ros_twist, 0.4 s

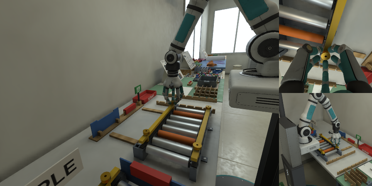R 434 -1 106, 0 0 -100, 77 -64 0, 34, tips 0 -25 147, 24 -8 147, 15 20 147, -15 21 146, -24 -8 146. Base. Camera 192 740 421, 51 -80 -31, -85 -51 -8

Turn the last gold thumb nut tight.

twist: {linear: {x: 0.001, y: -0.001, z: 0.000}, angular: {x: 0.00, y: 0.00, z: 1.99}}
gripper: {position: 0.035}
thumb: {thumb_x: 0.000, thumb_y: 0.000, thumb_z: 0.000}
index: {index_x: 0.000, index_y: 0.000, index_z: 0.000}
middle: {middle_x: 0.000, middle_y: 0.000, middle_z: 0.000}
ring: {ring_x: 0.000, ring_y: 0.000, ring_z: 0.000}
little: {little_x: 0.000, little_y: 0.000, little_z: 0.000}
cmd_vel: {linear: {x: 0.000, y: 0.000}, angular: {z: 0.000}}
